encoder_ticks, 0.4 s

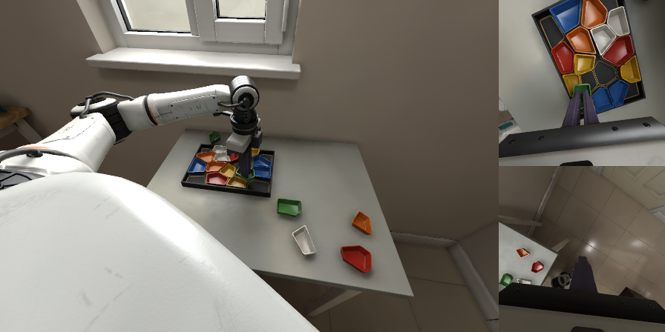R joints 130 60 -114 102 -69 97 75, 430 -330 262, 1 0 -100, -59 -81 0, 0. L joints 60 61 -60 106 -102 96 -31, 437 324 65, -1 -1 -100, 95 32 -1, 8. Torso joints 327. Base. Head 40 46. Camera 132 52 517, 53 45 -72, 64 -77 0
3524,2733,756,3203,1258,3157,2898,0,2728,2742,1361,3250,884,3142,1691,8,327,0,0,2048,2503,2572

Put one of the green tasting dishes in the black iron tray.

3524,2732,756,3203,1258,3157,2898,0,2725,2744,1370,3193,871,3137,1788,10,327,0,0,2048,2502,2572
